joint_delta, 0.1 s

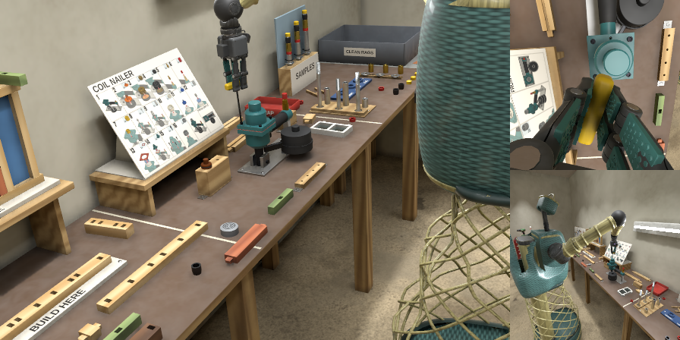R joints 129 31 44 101 122 65 168, 758 -162 291, 0 1 -100, -87 49 1, 17. Torso joints 655. Base. Camera 13 1521 845, 35 -84 -42, -93 -35 -9

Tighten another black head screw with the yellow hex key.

R499503506498499507472483 B500500500
